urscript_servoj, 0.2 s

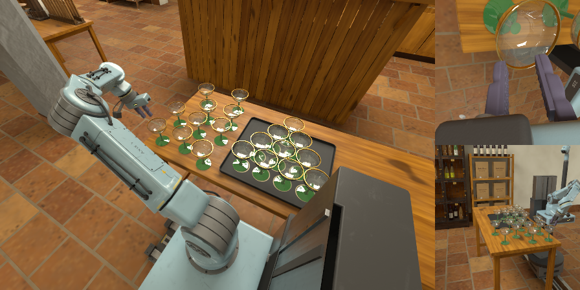R joints -1 60 -53 71 -3 94 -5, 568 -282 160, -36 -13 -92, -87 -32 38, 27. Torso joints 462. Base. Camera -23 117 706, 31 -57 -76, -88 -48 0
servoj([-0.0139, 1.0396, -0.9210, 1.2424, -0.0605, 1.6437, -0.0827])
rq_move(161)
set_torso([0.462])
set_base([0.000, 0.000, 0.0000])

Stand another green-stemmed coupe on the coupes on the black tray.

servoj([-0.0116, 1.0677, -0.9101, 1.2246, -0.0423, 1.6332, -0.0639])
